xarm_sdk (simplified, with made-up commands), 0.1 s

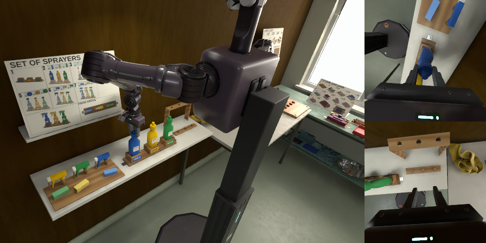R 413 -300 1053, 18 0 -98, -1 -100 0, 40. L 434 176 986, 1 -8 -100, 98 21 -1, 34. Base. Camera -351 731 1691, 55 -65 -53, -70 -70 13
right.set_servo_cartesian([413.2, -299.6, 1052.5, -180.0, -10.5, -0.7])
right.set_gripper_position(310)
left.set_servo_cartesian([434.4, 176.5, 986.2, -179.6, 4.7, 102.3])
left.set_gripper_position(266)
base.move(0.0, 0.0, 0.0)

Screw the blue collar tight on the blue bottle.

right.set_servo_cartesian([413.4, -299.6, 1052.3, -180.0, -10.4, -0.7])
left.set_servo_cartesian([434.3, 176.7, 985.6, -179.5, 4.7, 106.8])
left.set_gripper_position(406)
base.move(-0.1, 0.0, 0.0)
